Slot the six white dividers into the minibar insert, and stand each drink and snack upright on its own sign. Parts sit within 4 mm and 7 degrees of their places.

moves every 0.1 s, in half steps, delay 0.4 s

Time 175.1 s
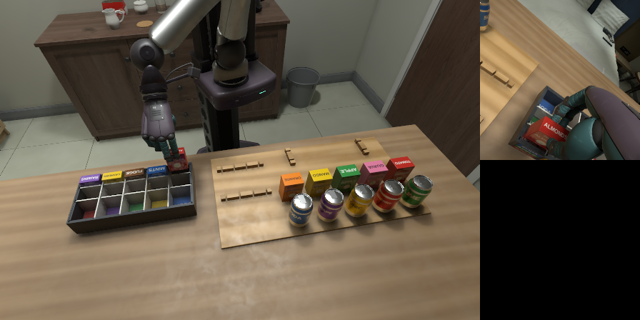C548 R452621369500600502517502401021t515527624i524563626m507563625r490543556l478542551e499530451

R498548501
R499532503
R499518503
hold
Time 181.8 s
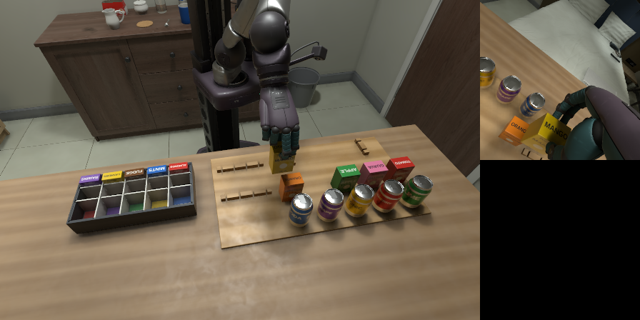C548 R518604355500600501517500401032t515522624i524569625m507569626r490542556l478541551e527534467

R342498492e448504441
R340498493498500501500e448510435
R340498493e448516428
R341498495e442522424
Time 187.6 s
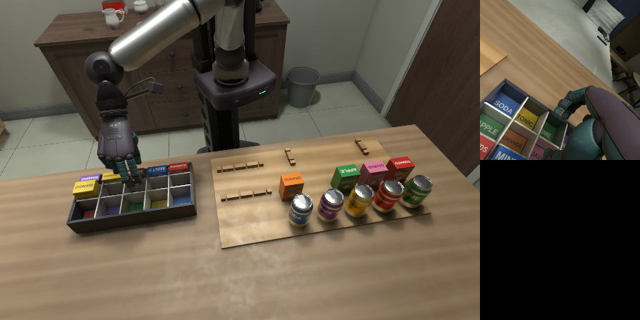C548 R435620353499600500517500401052t514513624i524580625m507580626r490542564l479539559e492540432

R655500516e552484570
R655500516e549490564
R655500516e550496560
R653498516e554502554
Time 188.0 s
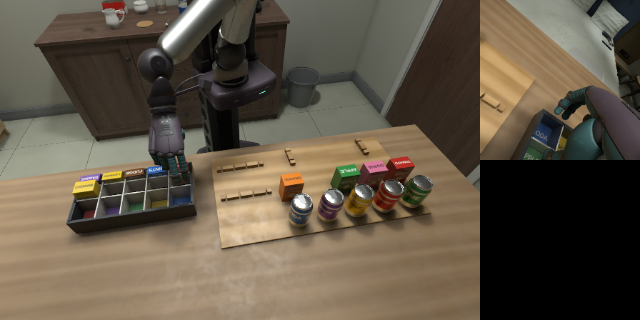C548 R463620355499600500517500401052t514513624i524580625m507580626r490540565l479539559e505534445

R655498516e559508550
R655498516e565516545
R655498516501500497500e568524542
R652498515e574532539
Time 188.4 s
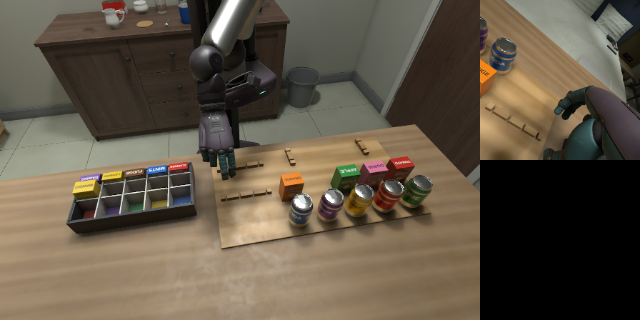C548 R491620357499600500517500401052t514513624i524580625m507580626r490540566l479539559e515532457

R652498515e578538538
R654500514e579544537
R654500514e578550533
R655500516e575556530
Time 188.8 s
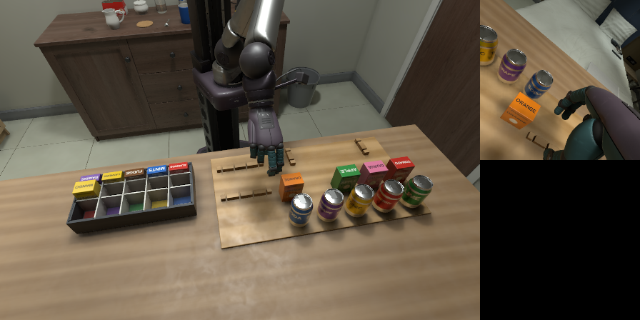C548 R518620359499600500517500401052t514513624i524580625m507580626r490540566l479539559e526534466

R652498515e571560528
R652498515e569564522
R652500515e564566515
R652500515e559568509
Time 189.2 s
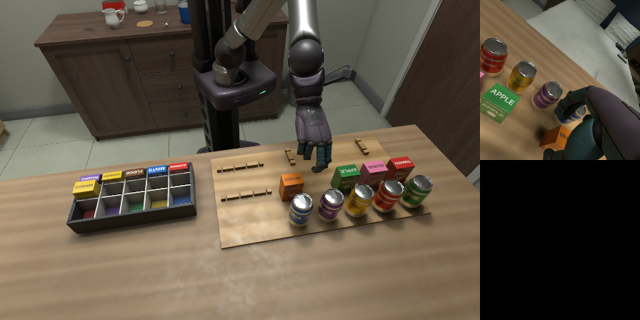C548 R546620361500600500517500401052t514513624i524580625m507580626r490540566l479539559e540541472

R650502513e554570500
R641508513e546568492
R626516512e540564486
R588524510e529552486
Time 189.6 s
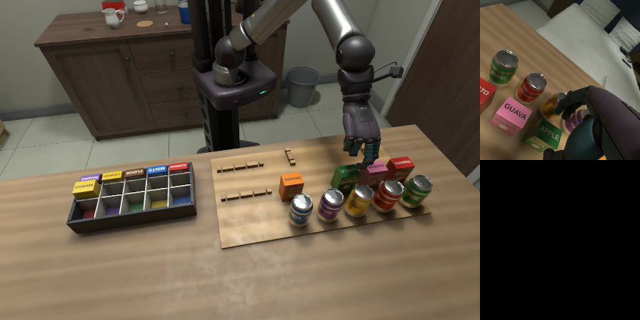C548 R573620364500600500517500401052t514513624i524580625m507580626r490540566l479539559e552552476

R552528507
R522522502
R507510501
hold
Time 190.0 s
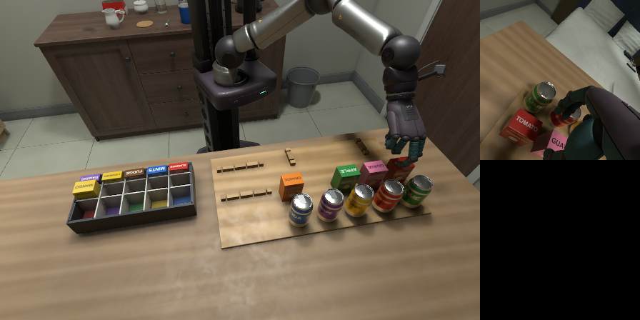C548 R599621366500600500517500401052t514513624i524580625m507580626r490540566l479539559e561564475

hold
hold
hold
hold
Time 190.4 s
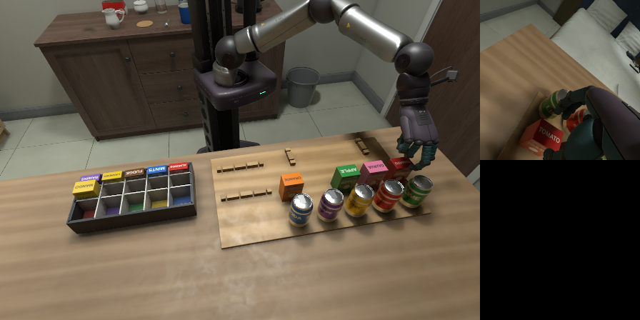C548 R606625366500600500517500401052t514513624i524580625m507580626r490540566l479539559e564569474

R496498500
R493498499
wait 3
R496514501500498500500t501504500i500496500m500496499
R496528501t501505500i500495500m500494499
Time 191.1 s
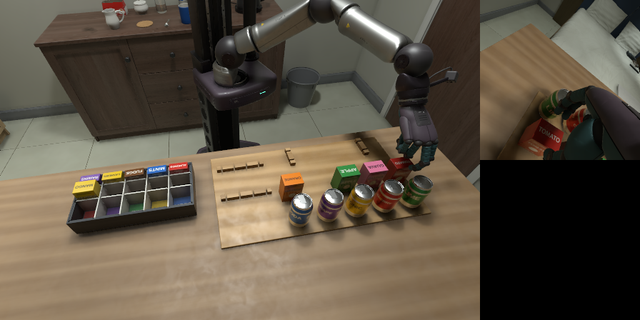C548 R606626366500600500517500401052t514513624i524580625m507580626r490540566l479539559e563569474

R496534501t500505500i500495500m500495500
R497526503t500504500i500495500m500496500
R496516501t500504500i500495500m500496500
Rt500504500i500495500m500495500
Rt500504500i500495500m500495500
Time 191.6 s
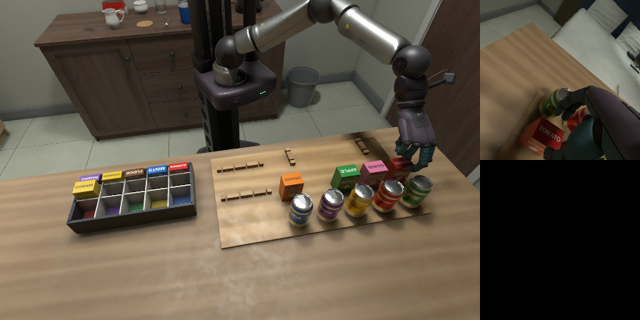C548 R606628366500600500518500402046t515516624i524577625m507577625r490540566l479539559e564569474

Rt500499500i499500500m500495500
Rt500502500i499499500m500499500
Rt500507499i499497499m499499499r500500499l500501499
Rt501512498i500494499m499497499r500500497l500500498
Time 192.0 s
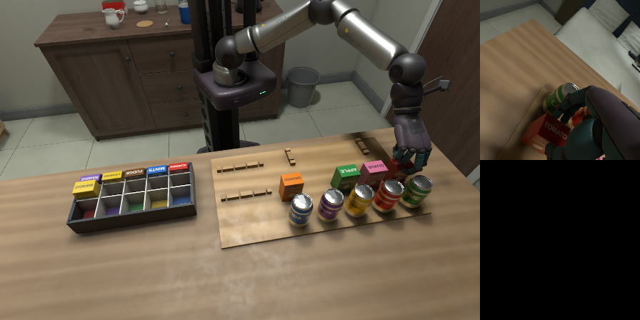C548 R605632366500600500518500402036t515520624i524571625m507571625r490540566l479539559e564570474

R498496501t501512498l501500497
R498480501t501512498i499493499m500494499r500500497l501501497
R498460501r500500497l501501497
R496424500m500494498r500500497
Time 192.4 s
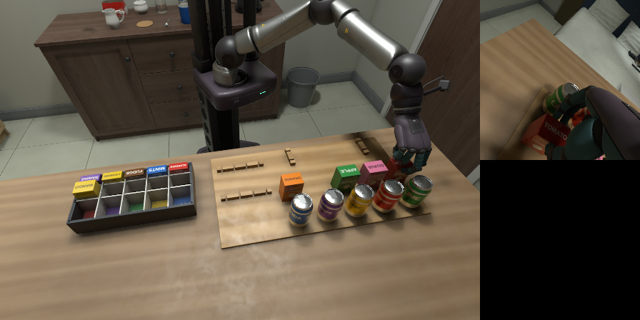C548 R605632366500600500518500402034t515521624i523570625m506570625r490540565l479539559e564570474

R491396499r500500497l500500498e483470496
R480374499e477460496
R462372498r500501497l500500498e471454497
R422406494e464444506
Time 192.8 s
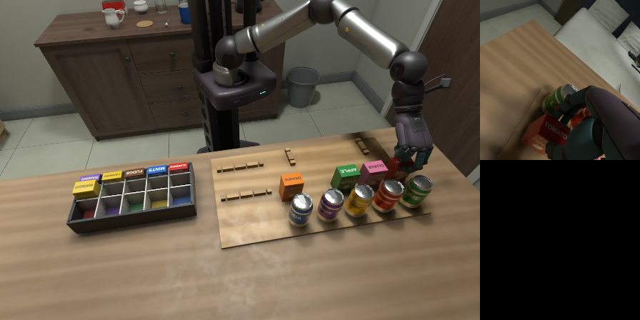C548 R606629366500600500518500402032t515522624i523569626m506569626r490540561l479540555e564569474

R382450491e459442516
R358482490r499501499l500501499
R350494491
R348498492
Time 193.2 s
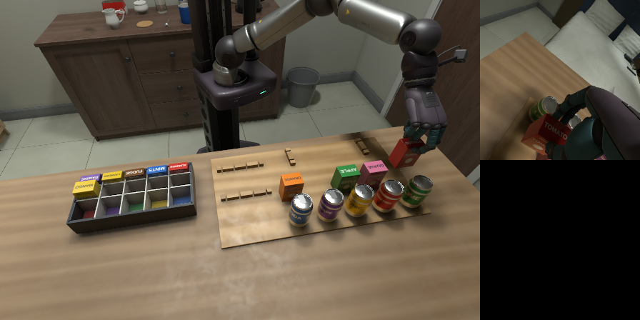C548 R603610366500600500518500402032t515522624i523569626m506569625r490541558l479540553e560563474

R348500492r500501499l500501499e445446503
R347500490e445450496
R349500489
R349498489
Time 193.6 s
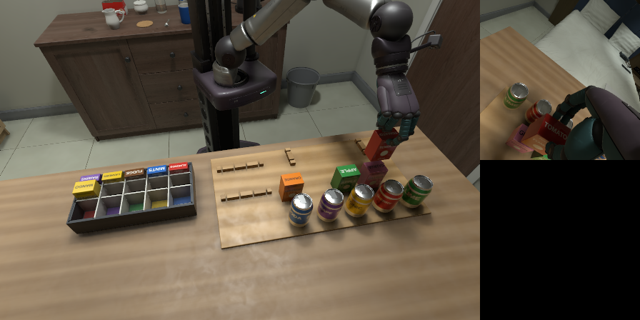C548 R581603364500600500518500402032t515522624i523569626m506569625r490542557l479541551e552552477

R347498488
R347498488e433460477
R347498490e436466474
R349498489e437470471
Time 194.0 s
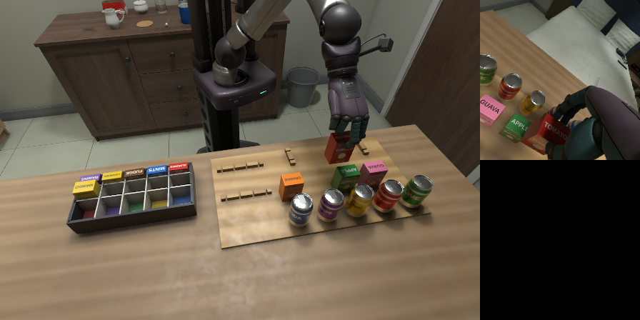C548 R555604363500600500518500402032t515522624i523569626m506569625r490543556l478542551e541542477

R349498489e436474470
R349498489e438480464
R347498490e443486460
R349498489498502501500t500512497e448490456
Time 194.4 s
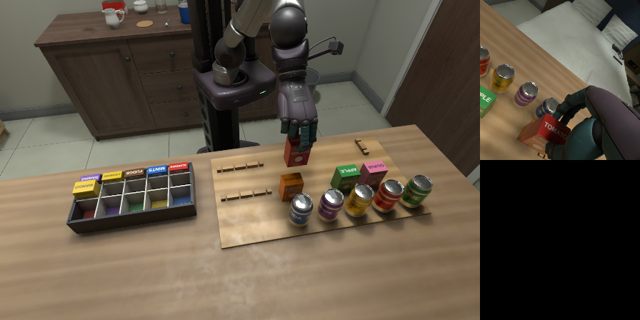C548 R528604361500600500518500402032t515522624i523569626m506569625r490543556l478542551e529534473

R349498489e454496449
R349496489e457502442
R349496489e458510433
R349498489e456516427
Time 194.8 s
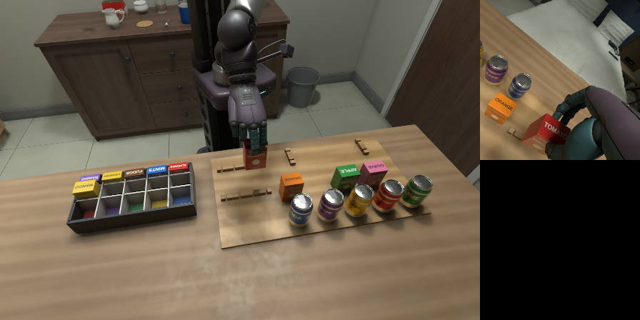C548 R501604359500600501518500402032t515522624i523569626m506569625r490543556l478542551e518530467

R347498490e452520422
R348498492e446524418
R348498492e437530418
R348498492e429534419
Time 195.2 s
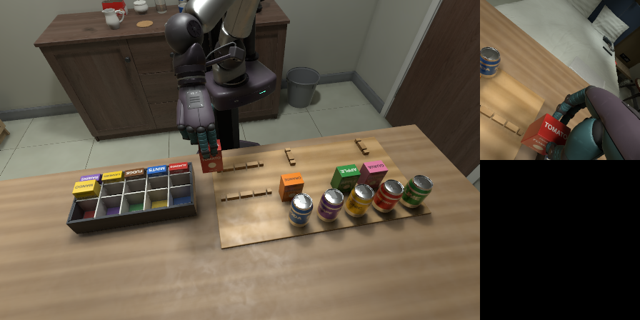C548 R475604357500600500517500401032t515522624i523569626m506569625r490543556l478542551e510530457

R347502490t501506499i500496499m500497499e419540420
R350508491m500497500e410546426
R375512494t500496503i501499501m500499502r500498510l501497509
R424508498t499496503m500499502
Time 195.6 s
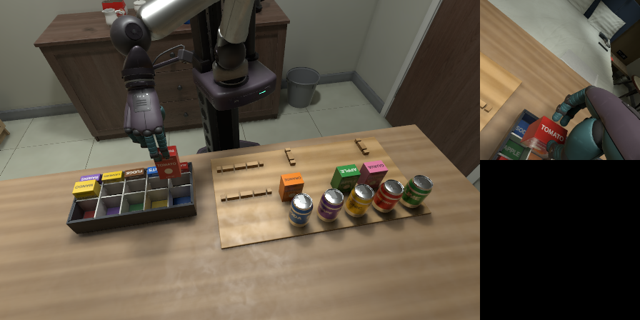C548 R448604355500600500517500402021t515529623i523565625m506565624r490543556l478542551e500534443

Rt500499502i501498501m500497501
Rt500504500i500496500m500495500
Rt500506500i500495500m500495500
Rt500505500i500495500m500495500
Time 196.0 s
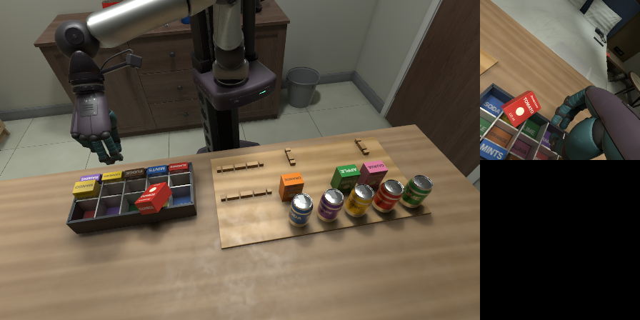C548 R423605353500600501517501401013t515534622i523561624m506562624r490542558l478540553e485542430

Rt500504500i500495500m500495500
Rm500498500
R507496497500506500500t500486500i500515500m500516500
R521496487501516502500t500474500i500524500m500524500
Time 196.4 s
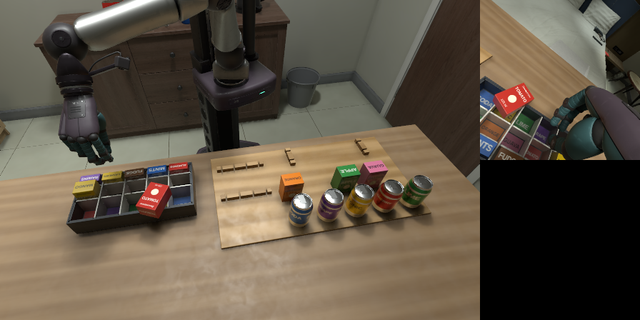C548 R419605353500600500517500401009t515534624i524558625m506558625r490541566l479539560e483543429

R532496478500534504500t500471500i501528500m500527500
R539496474500554506500i500520500m500519500
R539496474500568506500e597510500
R539498474501576508500e607528487
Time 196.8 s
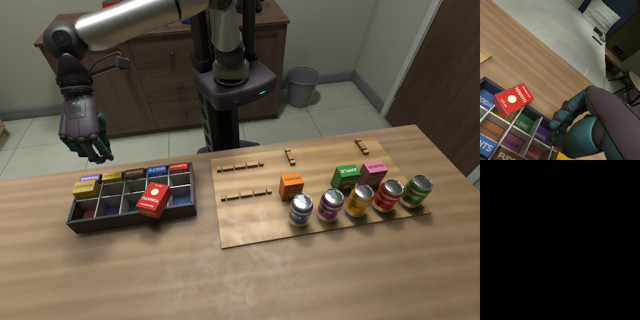C548 R419605353500600500516500401007t515535625i524557626m506558625r490541566l479539560e483543429

R538498472503578507500e610548473
R538498472503578507500e606568464
R536500471504578509500
R536506471506578509500
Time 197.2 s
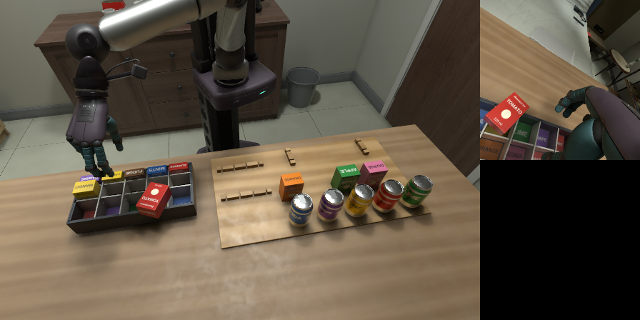C548 R425605348498600501488501401064t515507625i524586626m506586626r490541566l479539560e495543429

R535514473505578507500
R531520475506580504500
R526528479506580504500e507602441
R520534481508580503500e481596441
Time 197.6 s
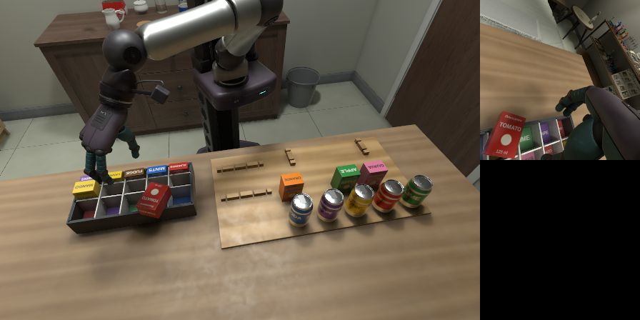C548 R431605343494600505444501417066t515506624i524587626m506587625r490541566l479539560e513553424

R516538485510578503500e458584444
R511540489509578501500e436570448
R508546493508578499500
R505554496508574499500
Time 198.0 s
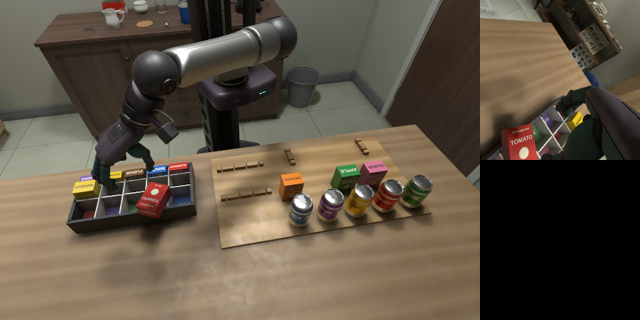C548 R437608338495599512412501453066t515506624i524587626m506587625r490541566l479539560e520571414

R502554499506558500500
R500550500504534499500
R501536502
R501518502499504498500
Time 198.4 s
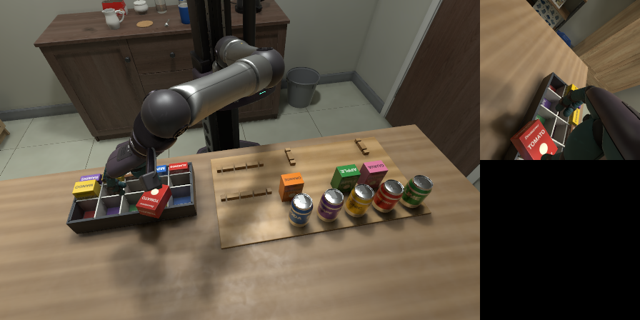C548 R440615336500598518400501498066t515506624i524587626m506587625r490541566l479539560e511584405

hold
hold
hold
hold
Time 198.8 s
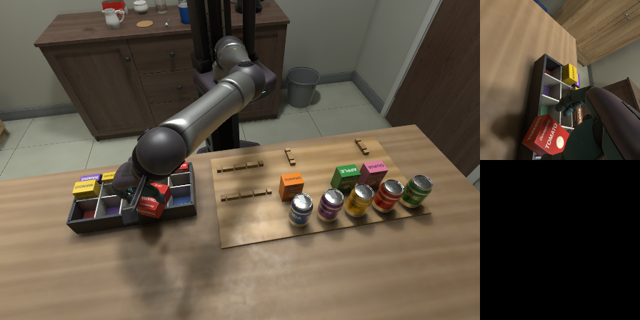C548 R440624335505598520403500524066t515506624i524587626m506587625r490541566l479539560e501590401

R501498504
R504498505
hold
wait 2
R497516503498500501500t500505500i500496500m500495500
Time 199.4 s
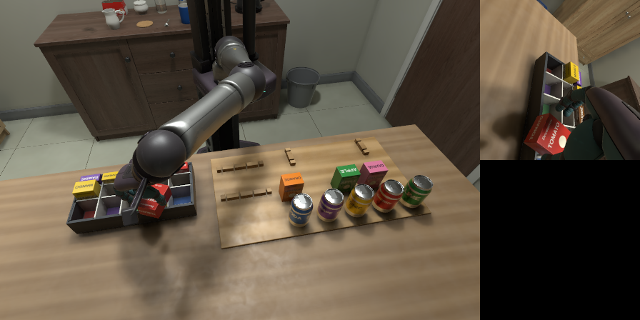C548 R441625335506598520403501525066t515506624i524587626m506587625r490541566l479539560e501590401

R493532505497500503500
R495540504t500505500i500496500m500495500
R497532503t500504500i500496500m500495500
R499518503t500504500i500495500m500495500
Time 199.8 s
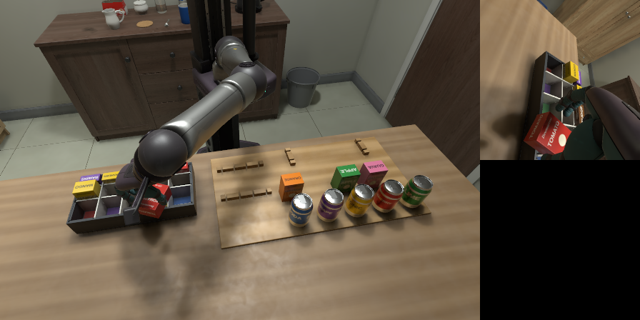C548 R441625336506598520403501525066t515506624i524587626m506587625r490541566l479539560e502590401

R499508503t500504500i500495500m500495500
Rt500504500i500495500m500495500
Rt500499500i500494500m500499500
Rt500505499i500498499m500498499
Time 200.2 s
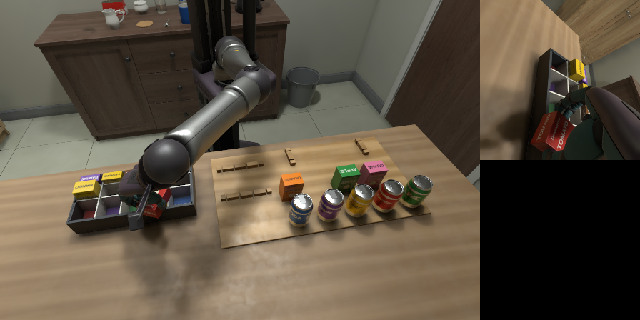C548 R440631336504598519403500525053t515512625i524581626m506580626r490541566l479539560e505592401

Rt501511499i499497499m500496499r500500498l500501498
R501500502t502517498i499495499m500494498r500500497l501500497
Ri499494499l501500497
Rt501515498i499492499m500492498r500500497l501501497
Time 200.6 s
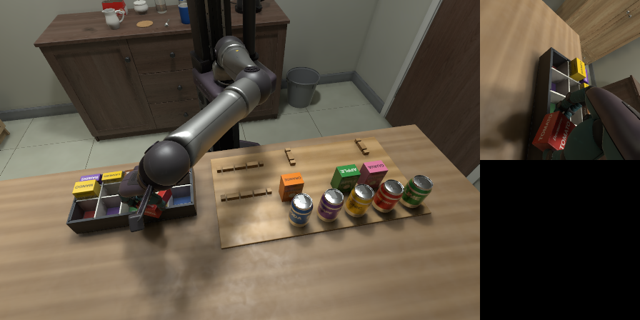C548 R440632336504598519403500525050t515512625i524576626m506577626r490541566l479539560e505593401

R501490502497498499500i499491499r500500497l501500497
R501474504l500500498
R513454510491492495500i500492499r500500497l500500498e526476511
R531440524478482489500
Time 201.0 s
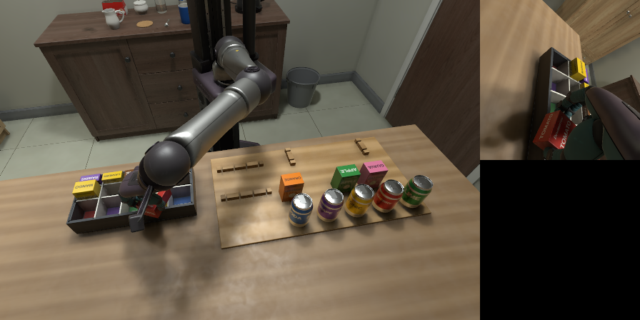C548 R440632336504598519403500525046t515516624i524577625m506577625r490541563l479539557e505593401

R551442536464472480500
R564456548452464476500r500501498l500501498
R570476552446460472500e619410599
R571492554445456470500e597406608
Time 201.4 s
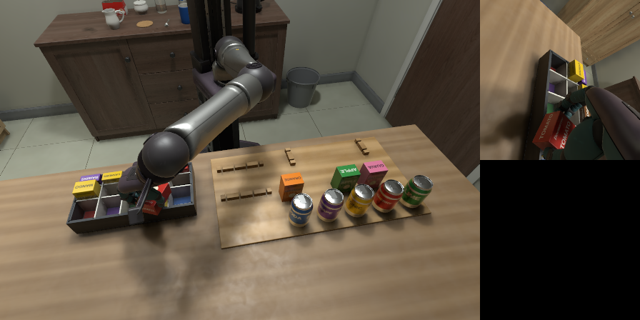C548 R441628336506599516402502522046t515515624i524576625m506576625r490540559l479539554e506591401

R569500554445456470500r499501499l500501499e567400609
R566502553445458470500e536390611
R566504553445458470500e505384610
R566506553445458470500e471382604
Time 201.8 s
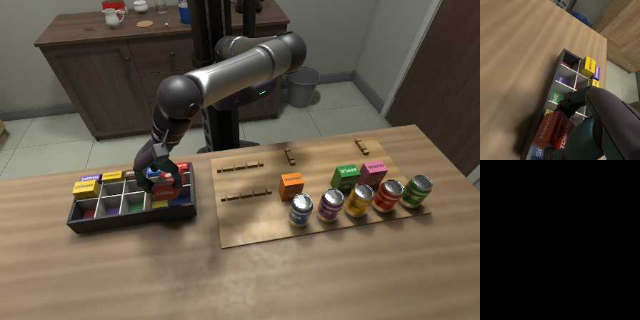C548 R453621342521597490402520496046t515515624i524576625m506576625r490541557l479540552e527577414

R566506551445458470500e443388589
R567506549445458470500e427406566
R568506546443456471500e427434533
R569508543443456471500e438468497
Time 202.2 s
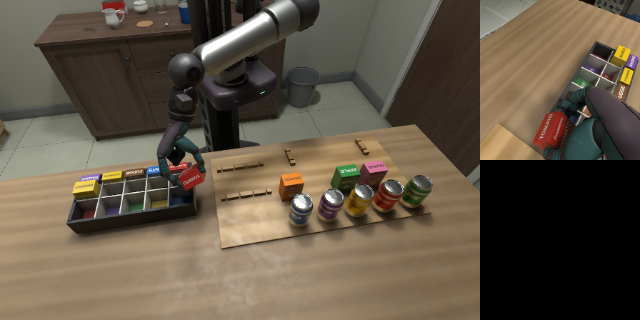C548 R467621350544584467413530461046t515515624i524576625m506576625r490542556l478541551e535558433

R566512542441456472500e452500457
R565520539441456472500e458532418
R556536533444460473500e461564386
R545560527452464476500e463592369
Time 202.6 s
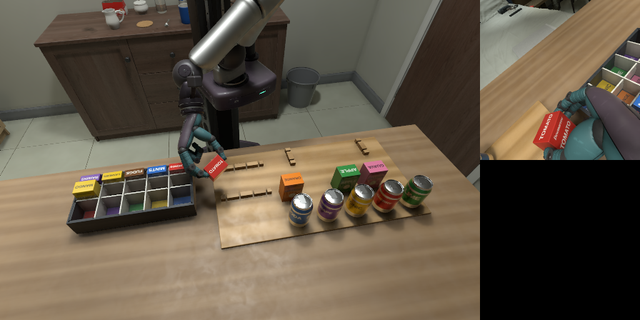C548 R481622358568560458433527431046t515515624i524576625m506576625r490542556l478541551e525541446

R530570520465474482500
R514564514480484488500
R504544509t503515498r500501499l500501500
R500524504
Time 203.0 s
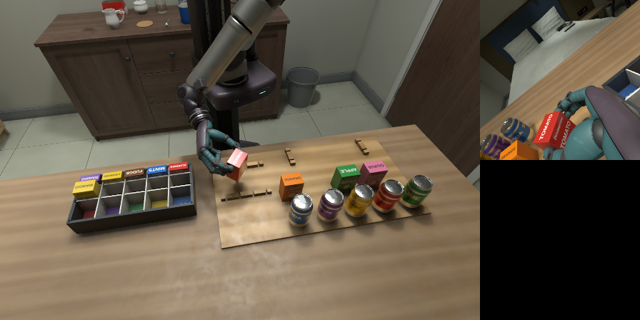C548 R493626364586533462457509410046t515515624i524576625m506576625r490542556l478541551e517544435

R501510502499498498500
R500502500
hold
hold
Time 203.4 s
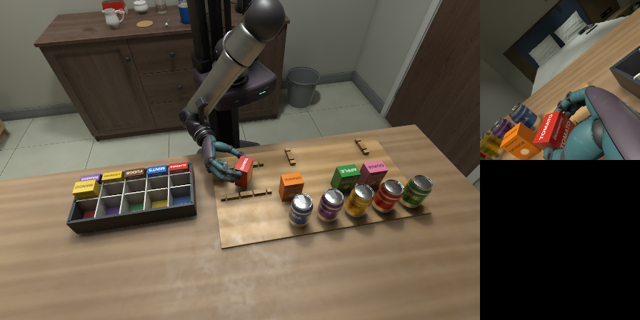C548 R496635367591523466465500406046t515515624i524576625m506576625r490543556l478542551e512558419

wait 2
R499496503t501508499i499496499m500496499
R499492503t499500500i500499500m500499500
R499478503t500498500i500502500m500502500
R500464500t500496500i500504500m500504500
R500456500501492508500t501492500i500511500m500511500r500499502l500499501
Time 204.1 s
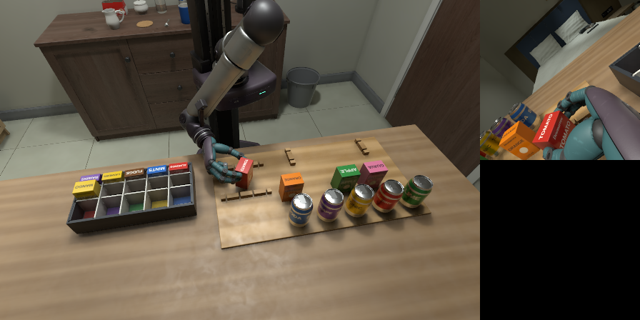C548 R496636367592523467466500406046t516515624i524576625m506576625r490543556l478542551e511559418

R499460498505480517500t500492500m500510500r501497503l501497503
R500468496507464529500t500496500i500506500r500498506l501497504e516486517
R501478493508450542500m500502500r500499504l501499505e518500508
R503484492505442550500t500501500r500500503l500500504e520510501
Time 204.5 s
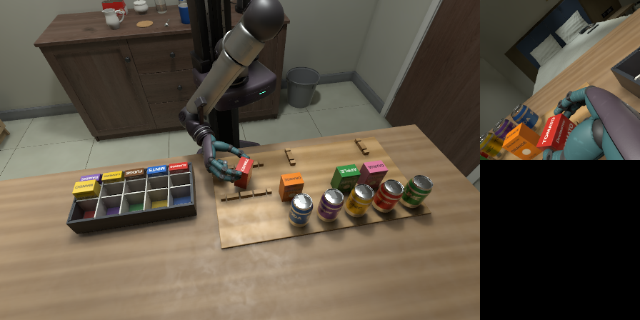C548 R496633367592522467466500406052t515512624i524578625m506578625r490543556l478542551e512557420

R503486492502438553500r500500502e519512499
R504484494496438553500r500500502l500500502e521514498
R507484495490438551500r500500502e523514497
R509486496486440551500r500500502l501500502e526514500
